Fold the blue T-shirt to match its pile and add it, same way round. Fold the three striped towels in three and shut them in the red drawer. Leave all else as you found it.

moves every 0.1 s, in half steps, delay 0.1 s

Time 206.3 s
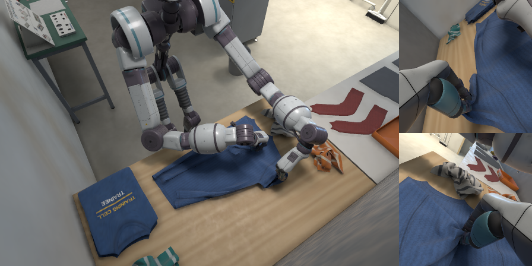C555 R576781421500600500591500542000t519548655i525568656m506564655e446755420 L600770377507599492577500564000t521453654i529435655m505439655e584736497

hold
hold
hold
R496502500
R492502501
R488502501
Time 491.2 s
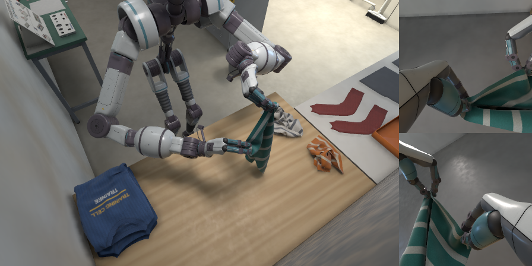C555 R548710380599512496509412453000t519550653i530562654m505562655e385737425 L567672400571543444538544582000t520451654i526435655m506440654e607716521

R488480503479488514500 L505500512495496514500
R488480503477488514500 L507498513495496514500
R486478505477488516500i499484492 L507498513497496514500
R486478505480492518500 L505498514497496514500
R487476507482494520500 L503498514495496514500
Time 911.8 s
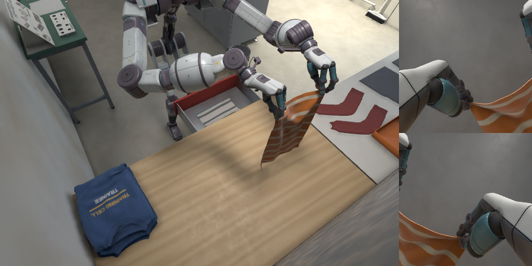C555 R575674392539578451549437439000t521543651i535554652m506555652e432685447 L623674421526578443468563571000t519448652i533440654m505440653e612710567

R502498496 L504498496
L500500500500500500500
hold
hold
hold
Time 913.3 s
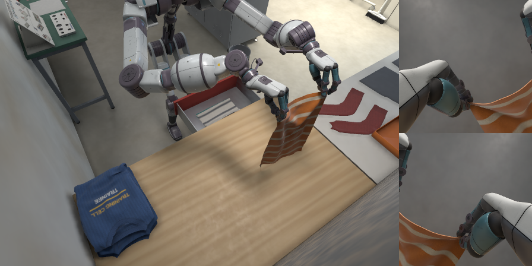C555 R576673390539578451548437439000t521543651i535554652m506555652e433685447 L624673419526578443468563571000t519448652i533440654m505440653e612709565

hold
hold
hold
hold
hold
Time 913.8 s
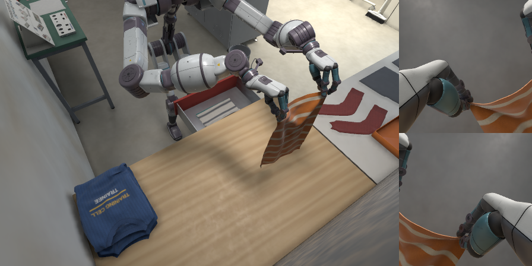C555 R576673390539578451548437439000t521543651i535554652m506555652e433685447 L624673419526578443468563571000t519448652i533440654m505440653e612709565

hold
hold
hold
hold
hold
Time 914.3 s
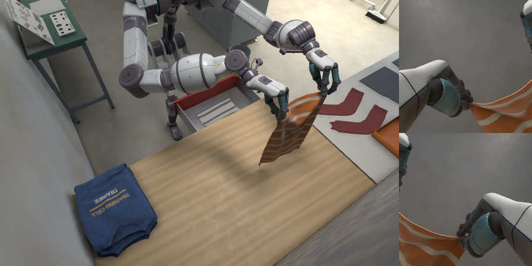C555 R576673390539578451548437439000t521543651i535554652m506555652e433685447 L624673419526578443468563571000t519448652i533440654m505440653e612709565

hold
hold
hold
hold
hold
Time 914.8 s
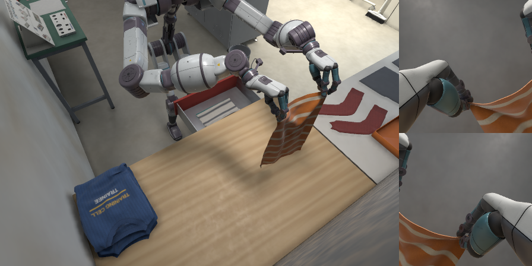C555 R576673390539578451548437439000t521543651i535554652m506555652e433685447 L624673419526578443468563571000t519448652i533440654m505440653e612709565

hold
hold
hold
hold
hold
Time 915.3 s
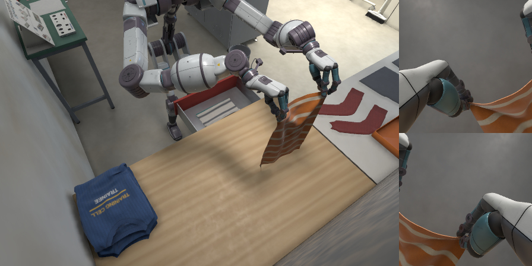C555 R576673390539578451548437439000t521543651i535554652m506555652e433685447 L624673419526578443468563571000t519448652i533440654m505440653e612709565

hold
hold
hold
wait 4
L500502500
R500508498 L500508498
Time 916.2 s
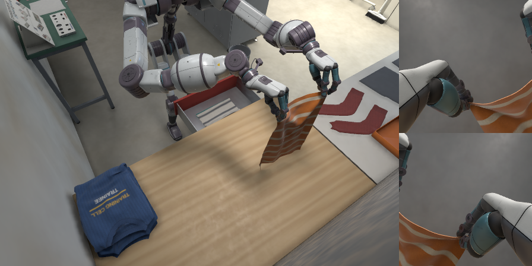C555 R576673390539578451548437439000t521543651i535554652m506555652e433685447 L624673419526578443468563571000t519448652i533440654m505440653e612709565

R500520498502500502500 L502518498502500500500
R498534496e494506501 L502532498504500502500
R498540496504500502500 L502540498
R498548498504500504500 L498548500502500502500
R496552502 L496554504504500502500
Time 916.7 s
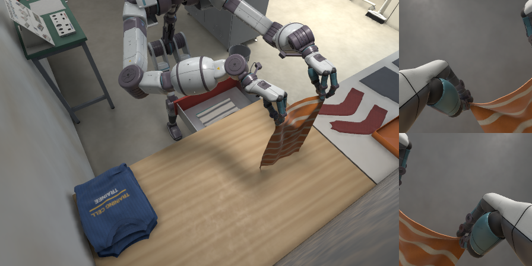C555 R576679390538579452549438438000t521543651i535554652m506555652e432687447 L624679419525579444467561572000t519448652i533440654m505440653e611711566

R493550511502500502500 L493552511504500502500
R488550519502500502500 L490548517
R486546523502500502500e480522504 L484548524502500502500
R484548526502500502500e478520504 L484548526
R484544526502500502500e478520504 L484544528504500502500
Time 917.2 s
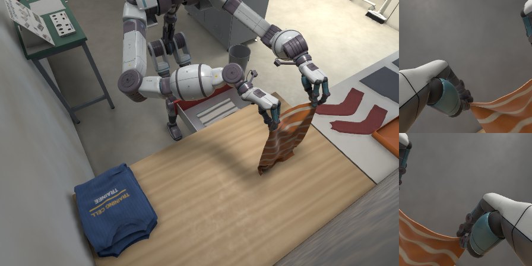C555 R574693393537581454550441437000t521543651i535554652m506555652e429694449 L622693422524581446467559573000t519448652i533440654m505440653e610719572

R482546528502500504500 L482546528
R483544530504500504500 L481544530504500502500
R481540532 L481542530504500502500e503518534
R481540534502500502500 L481538532504500502500
R479540532502500502500 L481540534504500502500
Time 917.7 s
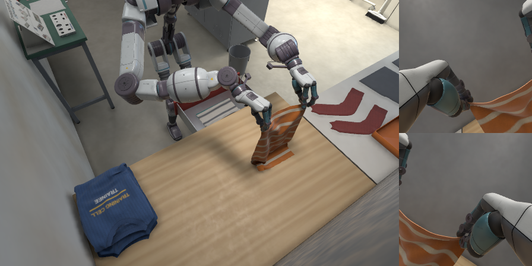C555 R569705401535582456551443436000t521543651i535554652m506555652e423700450 L617705430523582448466557575000t519448652i533440654m505440653e610725580

R481542532504500504500e478516506 L479542532504500502500
R481540532504500504500e478512506 L481540532504500502500
R481540532504500504500e480514506 L481540532504500504500
R481542532504500504500e480518506 L479540532504500504500
R481540534504500504500 L479540532506500501500
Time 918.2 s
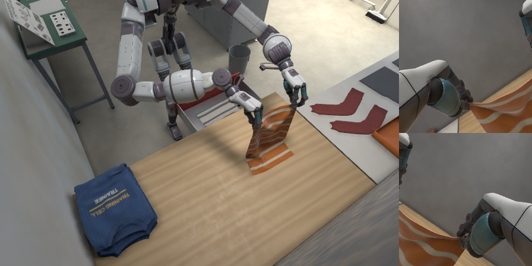C555 R564714409534584458553446434000t521543651i535554652m506556652e417705452 L612714438523584451465554577000t519448652i533440654m505440653e610730590

R479538532504500504500 L481538532506500501500
R479538532504500504500 L481540532506500503500
R479540532504500504500 L479542532
R481540534504500504500 L479538532504500502500
R481538534504500504500e485510507 L479538534506500503500
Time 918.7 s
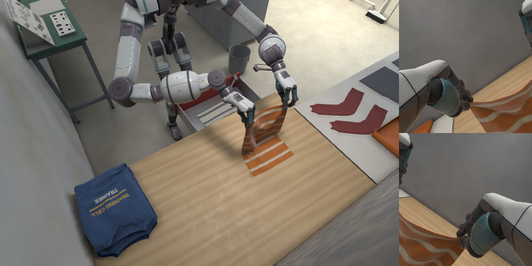C555 R558726419531587461554450432000t521543651i535554652m506556652e412711454 L606726448520587454464550579000t519448652i533440654m505440653e609735598

R481540534504500504500e484508505 L481540534506500503500
R481538532504500504500 L481540532506500501500
R481542532507500505500 L479542532506500501500
R481538532 L481538532506500503500e499504530
R481542532504500504500 L481542532506500503500e499504530
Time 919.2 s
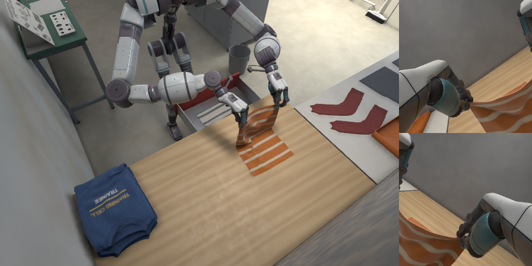C555 R553736428529589464556454431000t521543651i535555652m506556652e407715456 L601736457519589458463546581000t519448652i533440654m505440653e608739606

R481540532505500506500 L481540532506500503500e497506528
R481540532507500505500 L479540532506500503500e495510529
R481538530506500503500 L481538530506500501500e494508527
R480540528504502504500 L482540528506500501500e494508525
R484534526504500504500 L484534526504500502500e496506522
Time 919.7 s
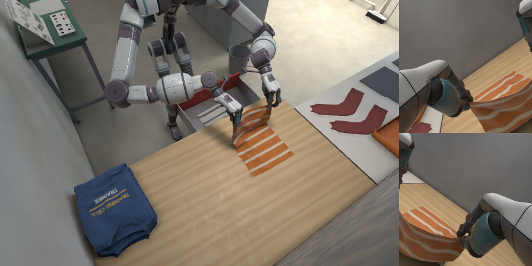C555 R547747436525591469557460429000t521543651i535555652m506556652e403719459 L595747465517591463462541583000t519448652i533440654m505440653e607740614

R490526521 L488526521504500502500
R491518515502500502500 L491520515
R497510508t503520493 L495510507502500502500
hold
R500500500
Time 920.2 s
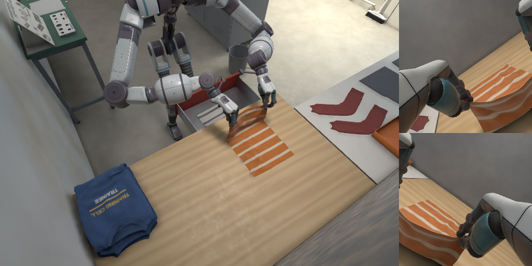C555 R544753441524593470558462428000t521543651i535555652m506556652e401722461 L592753470516593466462538584000t519448652i533440654m505440653e606742619

hold
hold
hold
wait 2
R503502494502500504500 L504502496504500502500
R507504487507502505500 L507504489506500503500
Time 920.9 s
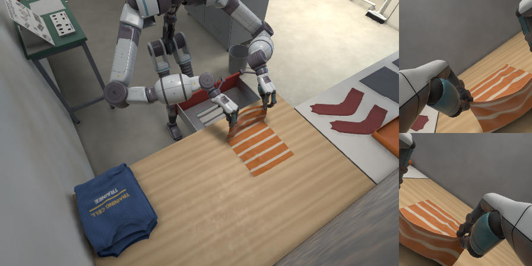C555 R544753441523593471558462428000t521543651i535555652m506556652e401722461 L592753470515593466462537585000t519448652i533440654m505440653e606742619

R510508481511502507500 L512508483511502505500
R512514477513502509500 L514514479514502505500
R514514473515504511500 L516512474517502506500
R516514472517504512500e537480487 L516514472519502508500
R518516472517502512500 L518516472521502508500
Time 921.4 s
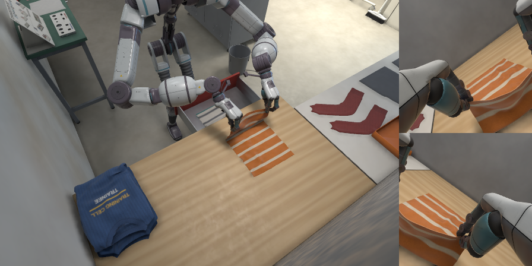C555 R547756436515597481558475423000t521543651i535555652m506556652e406720459 L595756465510597477462525589000t518448652i533440654m505440653e607740611

R517518470517500514500 L518518472521500508500
R518522472517500514500 L518520472519500510500
R518518472517500512500 L516518472519500508500
R518520474517500512500 L516520474521500508500
R516522474517498512500 L514520475521498508500
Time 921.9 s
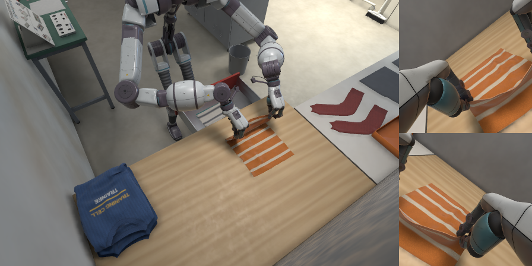C555 R551762429503600496560496420000t521543651i535555652m506556652e417716456 L599762459502600496461505592000t518448652i533440654m505440653e608736597

R516526476517498512500 L516522476519498508500
R514526477515500513500 L514524477519500508500
R514526479515500513500 L514526477519500508500
R514528479517500512500e544490498 L514526477519500506500
R514530479517500512500e546490500 L514528479519498506500
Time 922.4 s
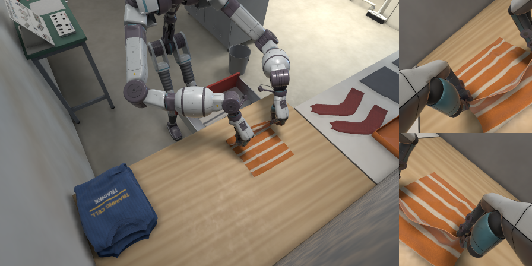C555 R555769424490599512560515422000t521544651i535555652m506556652e428714456 L603768454493599514461485591000t518447652i533440654m505440653e605734583

R514532479515500513500e548494502 L514530479519498508500
R512534481515500511500e549498506 L512530479519500508500
R512534481515500511500 L510534481519500506500
R510528483513502509500 L510528483514500505500
R509528487511502509500 L509528487513500505500
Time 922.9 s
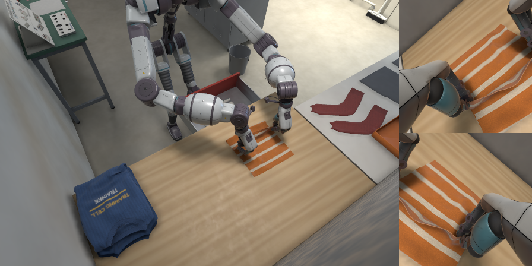C555 R557777419481595526558532425000t521544651i535555652m506556652e441713456 L605776449487595529463468587000t518447652i533439654m505440653e602730569

R505524491507500507500 L507522489510500503500
R505514491505498506500 L505514491508500501500
R502510496 L502508496
hold
hold
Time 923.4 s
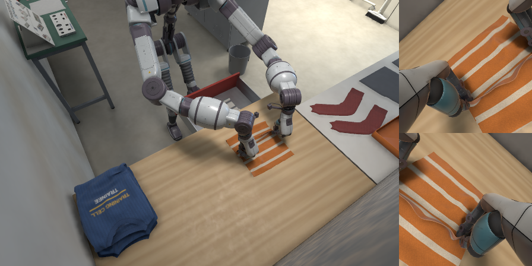C555 R559782417475591532556541428000t521544651i535555652m506556652e449713458 L607781447484591538464459584000t518447652i533440654m505440653e598728562

hold
hold
hold
R500500500
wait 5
Rt502516495i494491496m500498499 Lt506478491i496516493m501504498
Rt501504499i495503500m500512502 Lt504496497i498501499m500492501
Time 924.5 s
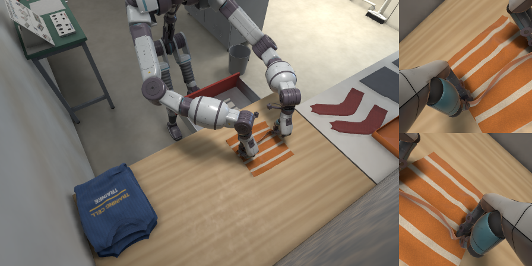C555 R559782417475591532556541428000t521544651i535555652m506556652e449713458 L606781447484591537464459584000t518447652i533440654m505440653e598729562

Rt501488502i496525503m499529504 Lt503516501i498481501m500479502
Rt501481503i499533502m500533504 Lt503526501i498475501m499474503
Rt502480502i499527500m500522500 Lt505528501i498473499m501484500
Rt500490501i499515499m500510499 Lt501516500m501488499
Rt500497500m500503499 Lt500505500
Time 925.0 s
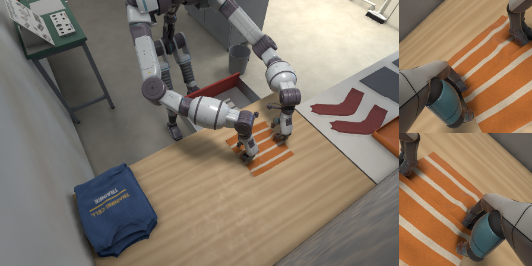C555 R558782417475591532556541428042t522526653i530588655m506589655e449713458 L606781447484591537464459584039t522473653i530414655m506415655e598729562

Ri500502500 Lm500495500
hold
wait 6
R500498500498500496500 L500500498496500498500
R500498500493502495500 L502500496492500497500
R500496498489502493500 L502500496487500495500
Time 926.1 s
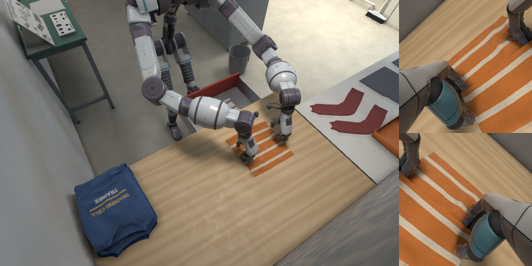C555 R559782417476592531556540427046t521525654i530591654m506591655e449713458 L606781447484592536464461584046t521475653i530409654m506409654e599729563

R502494496487500491500 L501498492485500493500
R503496494485498487500 L503500490483500494500e508508525
R505498491485500487500 L505500487481500494500
R505500487485500487500 L507500485481500492500
R509500487485500487500 L508500483481500492500
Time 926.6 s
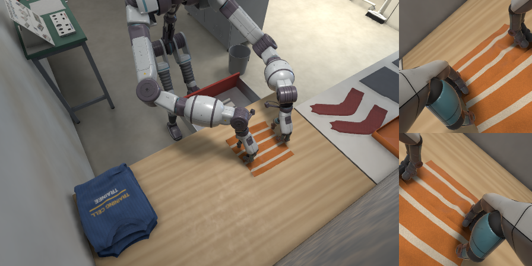C555 R560781415484597520559525423046t521525654i530591654m506591655e442715458 L608781444490597523462474589046t521475653i530409654m506409654e600731568

R510500483485500489500 L510502481481500494500
R512500479485500489500 L514502479483500494500
R514502477487500489500e494500499 L514502477485500493500
R512502479487500489500 L514502479485500493500
R510498481487500489500 L511500485483500494500
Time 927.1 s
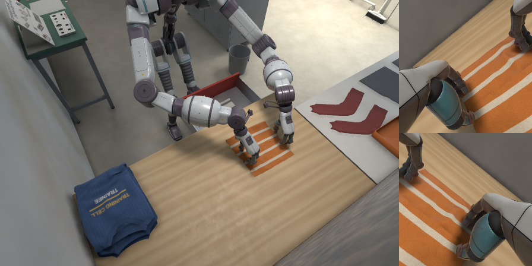C555 R563781410494600507561509421046t521525654i530591654m506591655e439717458 L611781438496600508460491591046t521475653i530409654m506409654e600734571

R505492491487500491500 L505492491485500493500
R502480500491500495500 L500480498
R498472504496500496500 L498470502494500499500
R496470504 L499468506496500498500
R495474509498500498500 L495474509
